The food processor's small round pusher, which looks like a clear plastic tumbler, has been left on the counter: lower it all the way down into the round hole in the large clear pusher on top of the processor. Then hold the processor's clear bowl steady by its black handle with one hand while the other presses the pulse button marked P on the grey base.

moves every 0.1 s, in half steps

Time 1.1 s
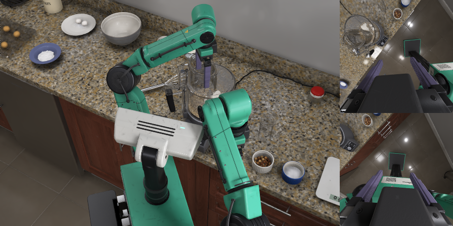C549 R534764432500600500524500403080e535738366 L519764517500600500524500403080e458739495

R498498496 L498498496
L500500498
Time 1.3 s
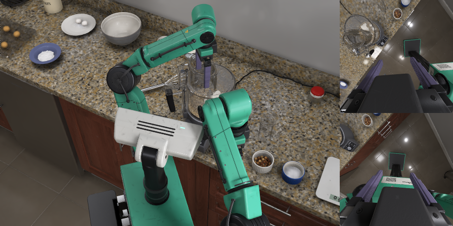C549 R534764432500600500524500403080e535738366 L519764517500600500524500403080e458739495

L502508502
L509520510502500502500e507512522
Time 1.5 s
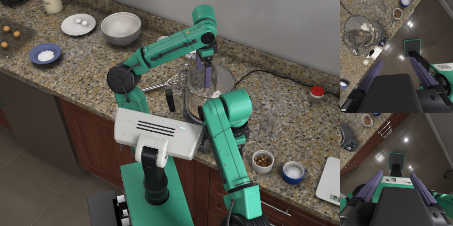C549 R534764432500600500524500403080e535738366 L520765518500600500524500403080e458740495

L517534517502500504500e514522535
L525548525504500504500e519530545
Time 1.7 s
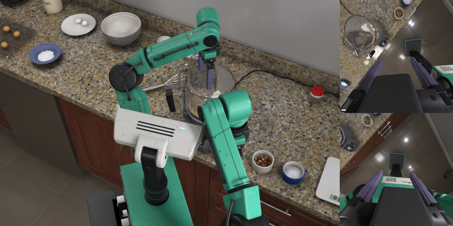C549 R534764432500600500524500403080e535738366 L522770520498600501524501403080e459742499

R500500498 L534560530504500502500e519542553
L538570532504500500500e519554559
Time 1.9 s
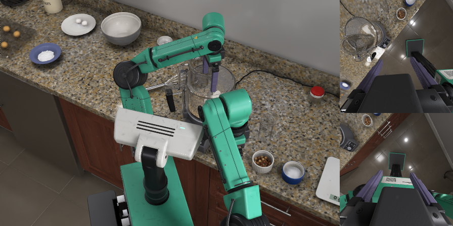C549 R534764432500600500524500403080e535738366 L526777524497600502524503403080e461746504

L542580530506500496500e519566561
L545584526506498492500e519578559
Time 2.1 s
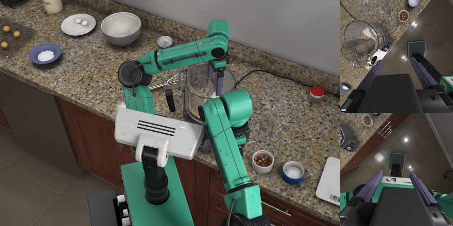C549 R534764432500600500524500403080e535738366 L531786528499600504524504403080e464753511

L547584521505496486500e517590555
L547584519505494482500e513596547
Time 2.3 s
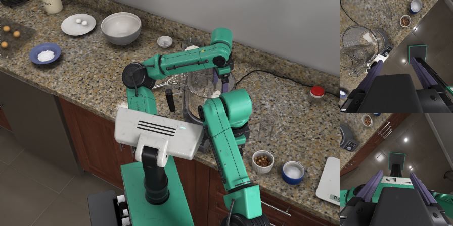C549 R534764432500600500524500403080e535739366 L537796531504600506526505404080e466763517

L545580516503490478500e506602538
L539572514503484474500e504606528
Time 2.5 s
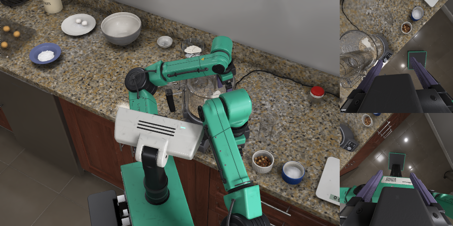C549 R534764432500600500524500403080e535738366 L540803532510599507530503405080e467773521

L533562512502482472500
L523552513500480472500
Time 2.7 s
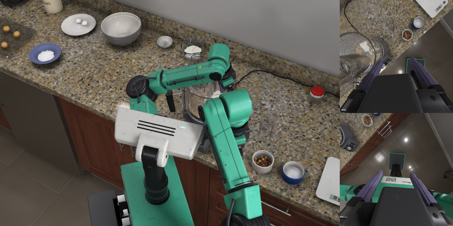C549 R534764432500600500524500403080e535738366 L545811534522597509538499408080e466785523

L515542511499478474500e488586497
L507534512499476478500
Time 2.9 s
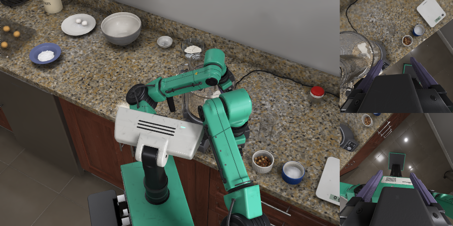C549 R534764432500600500524500403080e535738366 L546816536530595510546495411080e465795523

L501526512499478482500
L499518510499484486500
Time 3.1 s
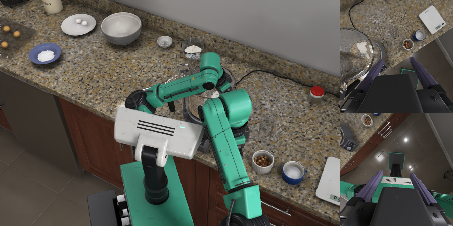C549 R534764432500600500524500403080e535738366 L547818538536593512552491415080e464802522

L496512506499488490500
L496506502
